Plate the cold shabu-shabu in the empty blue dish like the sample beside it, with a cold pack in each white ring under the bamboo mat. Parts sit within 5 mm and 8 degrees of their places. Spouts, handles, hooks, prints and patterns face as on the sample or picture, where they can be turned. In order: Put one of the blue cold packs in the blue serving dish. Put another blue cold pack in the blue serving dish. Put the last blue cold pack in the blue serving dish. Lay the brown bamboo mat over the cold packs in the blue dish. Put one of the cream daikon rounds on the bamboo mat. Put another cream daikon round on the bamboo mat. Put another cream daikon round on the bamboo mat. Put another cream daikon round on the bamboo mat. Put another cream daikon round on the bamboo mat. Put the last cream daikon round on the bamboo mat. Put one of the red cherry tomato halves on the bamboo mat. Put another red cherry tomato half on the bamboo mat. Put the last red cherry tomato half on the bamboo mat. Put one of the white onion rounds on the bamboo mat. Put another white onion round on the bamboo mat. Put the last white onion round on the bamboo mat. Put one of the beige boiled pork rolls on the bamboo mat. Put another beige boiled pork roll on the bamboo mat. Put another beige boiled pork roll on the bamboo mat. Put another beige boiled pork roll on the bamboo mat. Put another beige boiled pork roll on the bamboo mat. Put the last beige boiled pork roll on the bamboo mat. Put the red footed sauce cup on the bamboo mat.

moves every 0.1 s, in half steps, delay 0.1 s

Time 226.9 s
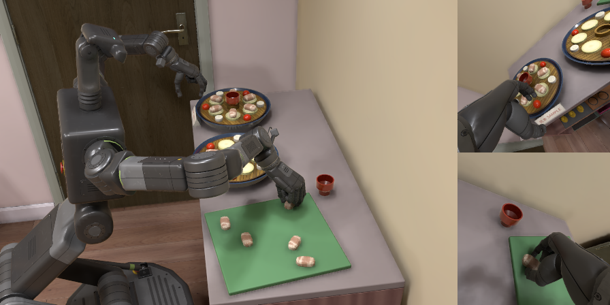C534 R539756551499600500590500457013t515527624i515568626m506543572r490540565l478539559e484683493 L459734682500600500400500495062t515492624i524415626m506414626r490460566l478461560e367702718

R498468499i500496499
R498468499
R499476497t500503500m500500499
Rr500501499
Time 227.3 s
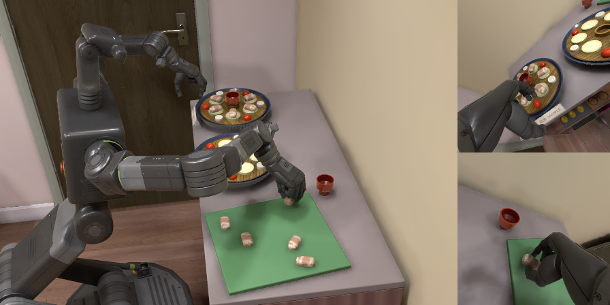C534 R539751551500600500590500457013t515527624i515567625m506544571r490540563l478539557e483682493 L459734682500600500400500495062t515492624i524415626m506414626r490460566l478461560e367702718

R498496499l501501499
hold
hold
hold
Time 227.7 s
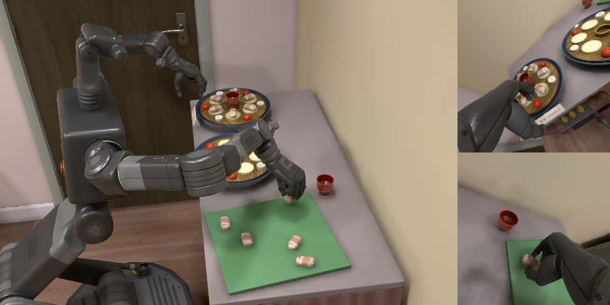C534 R539749551500600500590500457013t515527625i515567625m506544570r490541562l479540556e483681493 L459734682500600500400500495062t515492624i524415626m506414626r490460566l478461560e367702718

R495484506
R489468517500502500500
R479462547500504500500
R466468577500506500500e517466564
